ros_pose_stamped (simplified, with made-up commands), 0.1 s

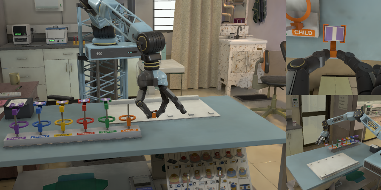R 935 40 113, 2 3 -100, 9 99 4, 10, tips 0 -18 175, 30 113 166, 0 15 177, -30 114 166. Base. Camera 2092 -330 524, -93 26 -27, 27 96 -1
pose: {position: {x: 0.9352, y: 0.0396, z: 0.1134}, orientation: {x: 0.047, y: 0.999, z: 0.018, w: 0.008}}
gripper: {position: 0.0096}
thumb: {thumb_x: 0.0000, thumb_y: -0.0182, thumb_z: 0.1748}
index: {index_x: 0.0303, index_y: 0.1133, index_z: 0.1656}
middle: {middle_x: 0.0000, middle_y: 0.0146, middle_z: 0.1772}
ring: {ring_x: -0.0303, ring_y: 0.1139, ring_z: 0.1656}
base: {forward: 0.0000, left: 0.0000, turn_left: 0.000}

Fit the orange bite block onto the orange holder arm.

pose: {position: {x: 0.9082, y: 0.0036, z: 0.1551}, orientation: {x: 0.050, y: 0.999, z: 0.019, w: 0.002}}
gripper: {position: 0.0000}
thumb: {thumb_x: 0.0000, thumb_y: -0.0007, thumb_z: 0.1672}
index: {index_x: 0.0303, index_y: 0.1052, index_z: 0.1705}
middle: {middle_x: 0.0000, middle_y: -0.0149, middle_z: 0.1622}
ring: {ring_x: -0.0303, ring_y: 0.1059, ring_z: 0.1706}
